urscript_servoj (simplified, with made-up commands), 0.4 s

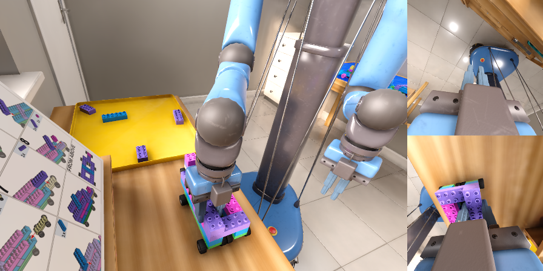R joints -33 36 59 0 -95 -34, 551 95 85, 0 0 -100, 92 -38 0, 31. L joints 12 -20 132 0 -112 -12, 292 261 93, 0 0 -100, 0 -100 0, 12. Torso joints 663. Base. Camera 773 261 472, -61 -55 -57, -70 71 7
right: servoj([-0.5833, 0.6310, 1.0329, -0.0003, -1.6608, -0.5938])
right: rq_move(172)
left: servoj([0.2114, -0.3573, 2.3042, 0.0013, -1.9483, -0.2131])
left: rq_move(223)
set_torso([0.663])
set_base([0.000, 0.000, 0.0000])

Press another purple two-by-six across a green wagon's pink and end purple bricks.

right: servoj([-0.5826, 0.6390, 1.0377, 0.0027, -1.6797, -0.5945])
right: rq_move(145)
left: servoj([0.2122, -0.3561, 2.3014, 0.0015, -1.9471, -0.2138])
set_torso([0.664])
set_base([0.000, 0.000, -0.0001])
